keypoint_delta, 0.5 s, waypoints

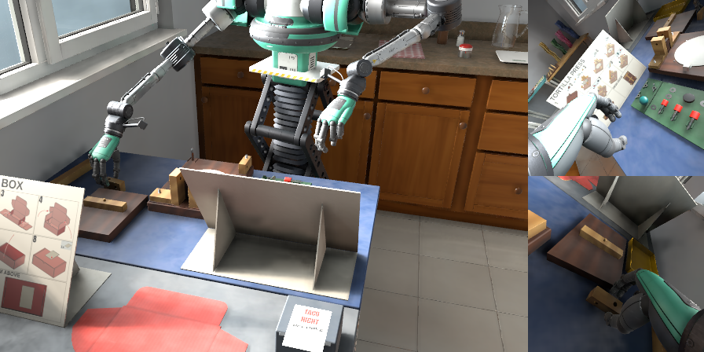R -490 753 1421, 0 100 0, -43 0 -90, 36, tips 15 21 124, 24 73 126, 6 73 126, -10 40 66, -21 39 60. L 183 574 1293, 1 100 0, 68 0 74, 35, tips 15 -22 124, 24 -71 125, 6 -72 126, -10 -40 66, -21 -39 60. Base. Camera 1542, 0 46 89, 100 0 0

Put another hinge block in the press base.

R500512500497500496501500504t500501500i500498500m500499500r500500500l501500500 Lt500500500r500500500l500500500 B500500500
